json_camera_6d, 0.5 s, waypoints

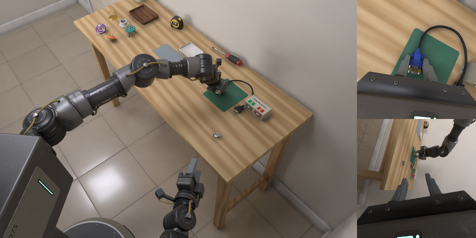R 58 164 984, 27 -59 76, -24 -80 -54, 46. L 198 -144 1390, 36 19 91, 79 45 -41, 33. Camera 1049, -6 -60 -79
{"right": {"position": [0.058, 0.164, 0.984], "rotation": [-0.934, 0.037, 0.355, -0.238, -0.805, -0.544], "gripper": 0.046}, "left": {"position": [0.198, -0.144, 1.390], "rotation": [0.493, -0.870, -0.010, 0.791, 0.454, -0.410], "gripper": 0.033}}

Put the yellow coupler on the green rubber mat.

{"right": {"position": [0.058, 0.164, 0.984], "rotation": [-0.935, 0.037, 0.354, -0.238, -0.804, -0.545], "gripper": 0.046}, "left": {"position": [0.198, -0.144, 1.390], "rotation": [0.493, -0.870, -0.009, 0.791, 0.453, -0.411], "gripper": 0.046}}
